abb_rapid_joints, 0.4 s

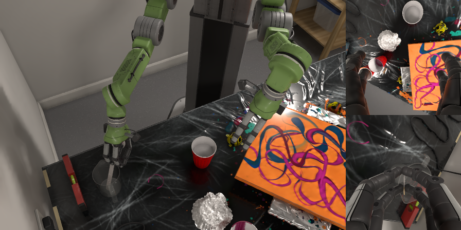R joints -1 15 46 32 28 -78 33, 709 -158 143, 45 10 -89, 88 -21 42, 0, tips 18 -9 146, 18 4 146, -18 8 147, -18 -6 147. L joints 10 17 85 17 123 155 91, 587 244 376, 7 -14 -99, -95 29 -11, 126, tips 18 74 147, 18 -74 147, -18 -74 147, -18 74 147. Torso joints 777. Camera 1188 201 1152, -58 -19 -79, -32 95 1
T_ROB_R: MoveAbsJ [-1.5,14.7,46.2,31.8,27.8,-77.8,33.1], vmax, fine, tool0;
T_ROB_R: g_MoveTo 0.0;
T_ROB_R: Set_thumb [18.4,-8.6,146.2];
T_ROB_R: Set_index [18.4,4.4,146.2];
T_ROB_R: Set_middle [-18.4,8.1,146.9];
T_ROB_R: Set_ring [-18.4,-5.9,147.0];
T_ROB_L: MoveAbsJ [9.6,17.0,84.5,17.2,123.5,155.2,91.3], vmax, fine, tool0;
T_ROB_L: g_MoveTo 126.1;
T_ROB_L: Set_thumb [18.4,74.0,146.6];
T_ROB_L: Set_index [18.4,-74.1,146.5];
T_ROB_L: Set_middle [-18.4,-74.1,146.5];
T_ROB_L: Set_ring [-18.4,74.1,146.5];
Set_torso [776.6];

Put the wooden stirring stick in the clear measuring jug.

T_ROB_R: MoveAbsJ [-1.6,14.5,45.9,32.0,27.5,-77.0,32.8], vmax, fine, tool0;
T_ROB_R: g_MoveTo 0.5;
T_ROB_R: Set_thumb [18.4,-6.4,145.3];
T_ROB_R: Set_index [18.4,1.2,144.1];
T_ROB_R: Set_middle [-18.4,1.3,144.1];
T_ROB_R: Set_ring [-18.4,0.6,143.8];
T_ROB_L: MoveAbsJ [9.6,17.1,84.5,17.2,123.5,155.2,91.3], vmax, fine, tool0;
